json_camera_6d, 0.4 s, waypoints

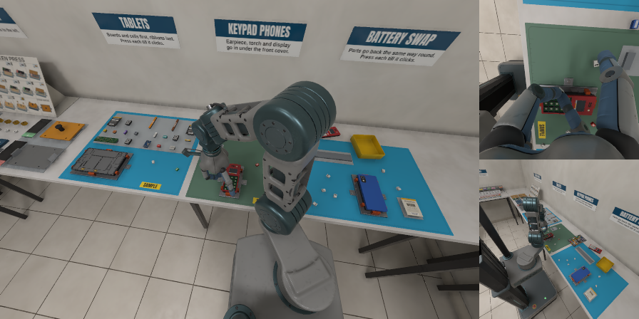R -89 64 719, 0 59 81, 77 -51 38, 0, tips 0 -7 157, 98 0 156, 0 8 157, -97 0 156. Base. Camera 694, 0 -59 -81
{"arm": {"position": [-0.089, 0.064, 0.719], "rotation": [-0.636, -0.623, 0.454, 0.771, -0.514, 0.375], "gripper": 0.000, "thumb": [0.000, -0.007, 0.157], "index": [0.098, 0.000, 0.156], "middle": [0.000, 0.008, 0.157], "ring": [-0.097, 0.000, 0.156]}, "base": [0.000, 0.000, 0.000]}

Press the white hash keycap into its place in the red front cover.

{"arm": {"position": [-0.063, 0.077, 0.709], "rotation": [-0.371, -0.747, 0.551, 0.929, -0.297, 0.222], "gripper": 0.000, "thumb": [0.000, 0.013, 0.144], "index": [0.098, 0.000, 0.156], "middle": [0.000, -0.021, 0.136], "ring": [-0.097, 0.000, 0.156]}, "base": [0.000, 0.000, 0.000]}
